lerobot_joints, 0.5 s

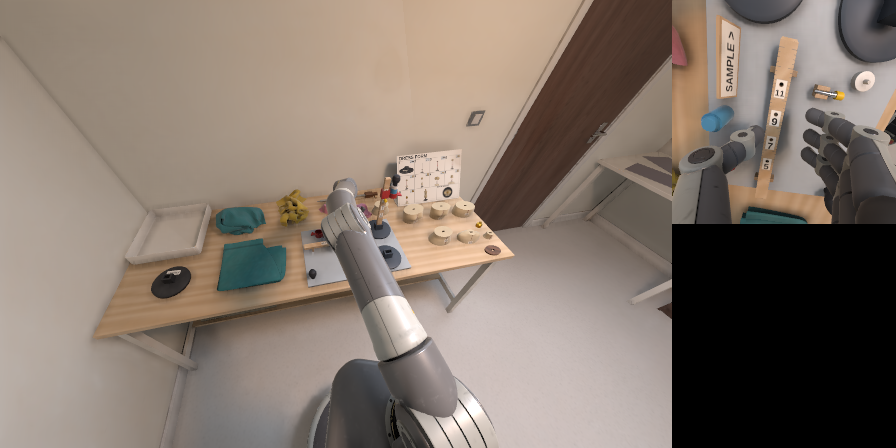R joints -33 73 -34 55 17 73 134, 747 221 96, -1 0 -100, -89 -46 1, 52, tips 0 -39 176, 30 36 178, 0 36 178, -30 36 178. Torso joints 841. Camera 21 167 931, 69 9 -72, 13 -99 0
{"j1.pos": -33.2, "j2.pos": 72.5, "j3.pos": -34.4, "j4.pos": 55.1, "j5.pos": 17.1, "j6.pos": 73.4, "j7.pos": 133.7, "grip.pos": 34, "thumb_x.pos": 0.0, "thumb_y.pos": -38.6, "thumb_z.pos": 175.6, "index_x.pos": 30.3, "index_y.pos": 36.4, "index_z.pos": 178.1, "middle_x.pos": 0.0, "middle_y.pos": 36.4, "middle_z.pos": 178.1, "ring_x.pos": -30.3, "ring_y.pos": 36.4, "ring_z.pos": 178.1, "t1.pos": 841.0}

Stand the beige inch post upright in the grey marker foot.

{"j1.pos": -33.8, "j2.pos": 75.7, "j3.pos": -36.2, "j4.pos": 50.5, "j5.pos": 18.6, "j6.pos": 74.8, "j7.pos": 143.3, "grip.pos": 34, "thumb_x.pos": 0.0, "thumb_y.pos": -39.0, "thumb_z.pos": 175.6, "index_x.pos": 30.3, "index_y.pos": 36.2, "index_z.pos": 178.2, "middle_x.pos": 0.0, "middle_y.pos": 36.2, "middle_z.pos": 178.2, "ring_x.pos": -30.3, "ring_y.pos": 36.2, "ring_z.pos": 178.2, "t1.pos": 841.1}
